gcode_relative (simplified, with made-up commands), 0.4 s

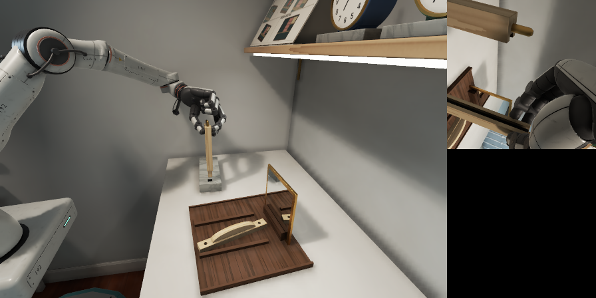R 645 224 1040, -8 -90 -44, 100 -7 -3, 16, tips 21 47 176, 33 85 178, 8 84 177, -14 62 80, -30 55 75. Base. Camera 539 -476 1291, 20 88 -42, 97 -23 -2

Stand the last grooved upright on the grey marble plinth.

G91 G1 X-1.5 Y0.3 Z-12.5 A0.3 B-0.2 C-0.3 S1.5
